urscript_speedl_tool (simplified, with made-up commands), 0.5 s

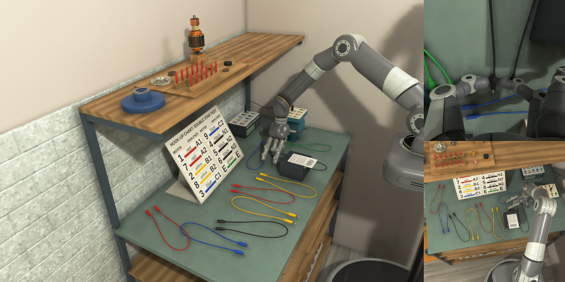R 288 903 1429, -4 100 -5, -54 -6 -84, 19, tips 0 -23 158, 30 124 158, 0 19 159, -30 125 157. Base. Camera 910, -3 49 87, 100 6 0

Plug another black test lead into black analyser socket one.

speedl(in_tool([0.000, 0.000, 0.000, 0.00, 0.00, 0.00]), a=5)
rq_move(248)
set_thumb([0.000, 0.014, 0.000])
set_index([0.000, 0.000, 0.000])
set_middle([0.000, -0.016, -0.003])
set_ring([0.000, 0.000, 0.000])
set_base([0.000, 0.000, 0.000])
